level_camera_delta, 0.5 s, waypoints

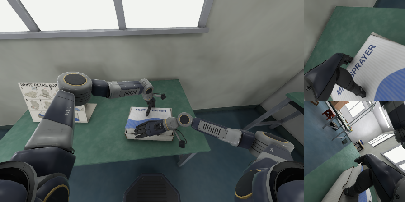R -32 557 242, -45 87 18, -87 -38 -31, 95, tips 16 -5 123, 21 104 125, 4 107 125, -13 107 122, -28 104 102. L -12 590 434, -15 92 -37, -34 -40 -85, 96, tips 15 12 123, 21 -107 124, 4 -107 125, -13 -107 122, -28 -104 102. Base. Head 0 48. Camera 1452, 0 75 67, 100 0 0

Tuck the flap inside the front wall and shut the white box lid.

R479484479496505498501t498494500i501502500m500500500r500500500l500500500 L497521500522503491493t496487503i501498498m500501501r500500500l500500500 B500500500
